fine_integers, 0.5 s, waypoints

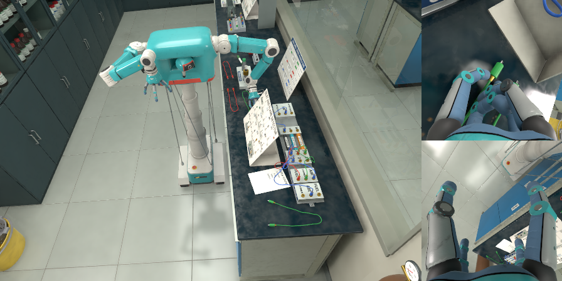R 401 -120 1290, 0 0 -100, 0 100 0, 126, tips 0 -73 123, 72 0 123, 0 72 123, -72 0 123. L 145 489 862, 70 9 -71, 70 11 71, 0, tips 0 -18 96, 13 0 123, 0 17 68, -14 0 123. Base. Camera 1650 225 2226, -67 -4 -74, 3 100 -8
40074,-12013,128979,2,-31399,1,12610,0,-7259,12320,7238,0,12328,0,7240,12327,-7239,0,12327,14492,48920,86182,16385,19006,7780,0,0,-1761,9584,1280,0,12329,0,1659,6788,-1364,0,12287,0,0,0

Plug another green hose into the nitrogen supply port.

40079,-12011,128977,2,-31402,0,12610,0,-7253,12323,7235,0,12329,0,7235,12329,-7235,0,12329,14701,48772,86172,16380,19005,7774,0,0,-2332,8517,631,0,12318,0,1753,7880,-664,0,12287,4,1,0
